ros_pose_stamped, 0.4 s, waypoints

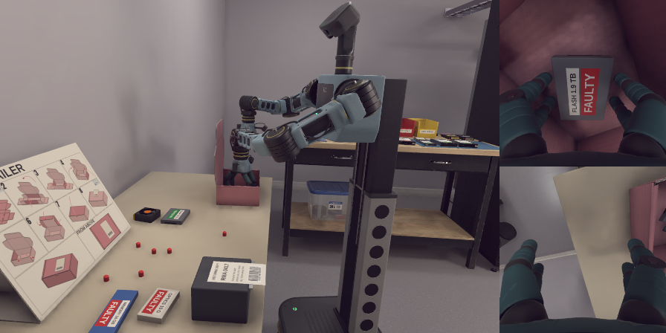R 374 -290 132, 0 0 -100, 37 93 0, 112, tips 19 -67 131, 19 66 131, -19 66 131, -19 -66 131. L 418 -53 19, 0 0 -100, -80 60 0, 79, tips 19 47 131, 19 -47 131, -19 -47 131, -19 47 131. Base. Camera 497 1247 464, -9 -96 -25, -100 8 3
right_pose: {position: {x: 0.3735, y: -0.2899, z: 0.1317}, orientation: {x: 0.190, y: 0.982, z: 0.001, w: 0.002}}
right_gripper: {position: 0.1117}
right_thumb: {thumb_x: 0.0186, thumb_y: -0.0666, thumb_z: 0.1315}
right_index: {index_x: 0.0186, index_y: 0.0660, index_z: 0.1311}
right_middle: {middle_x: -0.0186, middle_y: 0.0657, middle_z: 0.1314}
right_ring: {ring_x: -0.0186, ring_y: -0.0659, ring_z: 0.1310}
left_pose: {position: {x: 0.4178, y: -0.0529, z: 0.0189}, orientation: {x: -0.450, y: 0.893, z: 0.001, w: 0.000}}
left_gripper: {position: 0.0786}
left_thumb: {thumb_x: 0.0186, thumb_y: 0.0475, thumb_z: 0.1311}
left_index: {index_x: 0.0186, index_y: -0.0473, index_z: 0.1314}
left_middle: {middle_x: -0.0186, middle_y: -0.0473, middle_z: 0.1314}
left_ring: {ring_x: -0.0186, ring_y: 0.0470, ring_z: 0.1314}
base: {forward: 0.0000, left: 0.0000, turn_left: 0.000}

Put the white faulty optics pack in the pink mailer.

right_pose: {position: {x: 0.3735, y: -0.2900, z: 0.1317}, orientation: {x: 0.190, y: 0.982, z: 0.001, w: 0.002}}
right_gripper: {position: 0.1113}
right_index: {index_x: 0.0186, index_y: 0.0659, index_z: 0.1312}
right_middle: {middle_x: -0.0186, middle_y: 0.0653, middle_z: 0.1312}
right_ring: {ring_x: -0.0186, ring_y: -0.0658, ring_z: 0.1311}
left_pose: {position: {x: 0.4124, y: -0.0393, z: 0.0967}, orientation: {x: -0.448, y: 0.894, z: -0.001, w: -0.001}}
left_gripper: {position: 0.0804}
left_thumb: {thumb_x: 0.0186, thumb_y: 0.0476, thumb_z: 0.1311}
left_index: {index_x: 0.0186, index_y: -0.0483, index_z: 0.1314}
left_middle: {middle_x: -0.0186, middle_y: -0.0483, middle_z: 0.1313}
left_ring: {ring_x: -0.0186, ring_y: 0.0476, ring_z: 0.1314}
base: {forward: 0.0000, left: 0.0001, turn_left: 0.000}
